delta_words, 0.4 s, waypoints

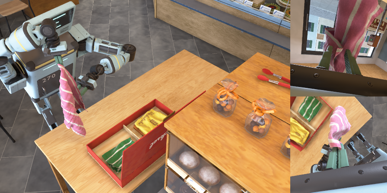R -450 880 1154, 7 99 -8, -99 6 -13, 2. L -418 1122 1191, -48 17 -86, 87 0 -49, 30. Base. Camera 1433, -1 69 72, 100 2 0

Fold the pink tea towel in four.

R right 0 tipaway 0 close 2 L left 6 down 1 near 6 tipleft 1 close 3
